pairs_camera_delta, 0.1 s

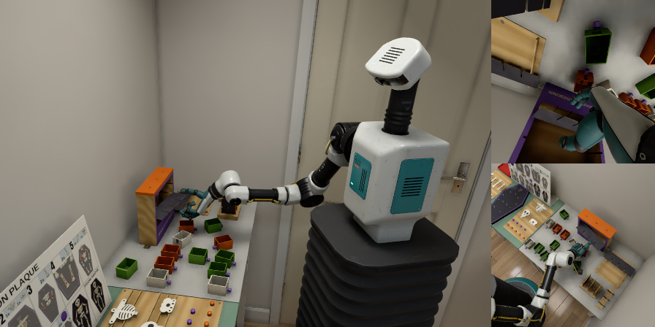R -247 153 1421, -97 -9 23, -5 98 19, 67, tips 15 5 125, 23 88 125, 6 88 125, -10 39 68, -21 39 59. Base. Camera 831, 5 -92 -39

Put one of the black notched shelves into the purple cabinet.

position x=+21 y=-7 z=+14 rotation rx=-8.0 ry=+6.1 rz=+2.3 grip=+1 thumb thumb_x=+0 thumb_y=+0 thumb_z=+0 index index_x=+0 index_y=+0 index_z=+0 middle middle_x=+0 middle_y=+0 middle_z=+0 ring ring_x=+0 ring_y=+1 ring_z=-1 little little_x=+0 little_y=+0 little_z=+0 | base forward=+0 left=+0 turn_left=+0.0
